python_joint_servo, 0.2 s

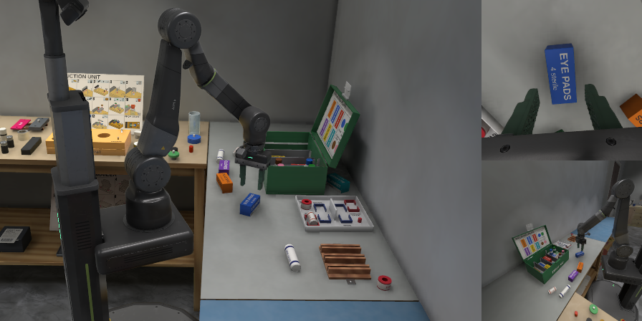R joints -1 21 112 0 47 -39, 398 -57 900, 0 0 -100, -65 76 0, 52. Torso joints 408. Base. Camera -279 -1318 1642, 41 81 -42, 90 -43 4
arm.servo_j([-0.024, 0.368, 1.959, 0.000, 0.817, -0.688])
arm.gripper.move(0.052)
torso.move(0.408)
base.move(0.000, 0.000, 0.000)

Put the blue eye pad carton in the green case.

arm.servo_j([-0.026, 0.397, 1.974, -0.003, 0.772, -0.685])
